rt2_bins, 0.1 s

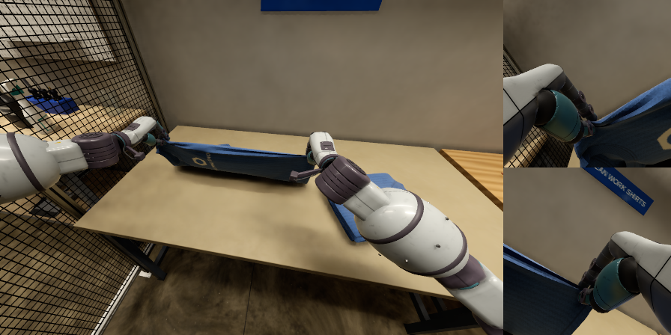R 734 -113 227, 61 0 -79, 79 0 61, 0, tips 22 45 153, 29 65 156, 7 63 155. L 738 476 227, 62 1 -79, -79 -1 -62, 0, tips 20 -46 154, 32 -64 155, 5 -63 154. Base. Head 10 42. Camera 218 15 602, 73 13 -67, 17 -98 0

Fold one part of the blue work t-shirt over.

0 121 128 121 128 128 128 254 128 128 128 128 128 128 128 128 128 119 129 120 129 129 128 255 128 128 128 128 128 128 128 128 128 128 128 128 128 128
